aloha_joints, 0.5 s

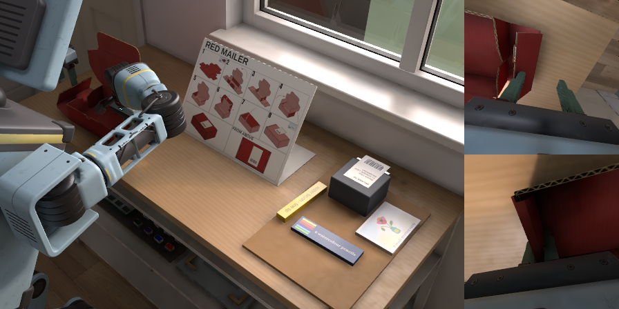R joints 127 8 -101 78 92 -80 77, 558 2 15, 6 -2 -100, 11 99 -1, 9. L joints 128 47 -89 87 90 -92 33, 592 305 93, 5 2 -100, 12 99 3, 60. Torso joints 304. Base. Camera -374 -970 1009, 65 41 -64, 54 -84 0
[2.234, 0.820, -1.561, 1.517, 1.570, -1.614, 0.576, 0.54, 2.214, 0.136, -1.764, 1.365, 1.602, -1.401, 1.340, 0.09, 0.304, 0.000, 0.000, 0.000]

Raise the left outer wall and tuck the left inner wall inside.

[2.200, 0.816, -1.522, 1.507, 1.716, -1.515, 0.581, 0.54, 2.202, 0.116, -1.779, 1.340, 1.597, -1.404, 1.334, 0.08, 0.303, 0.000, 0.000, 0.000]
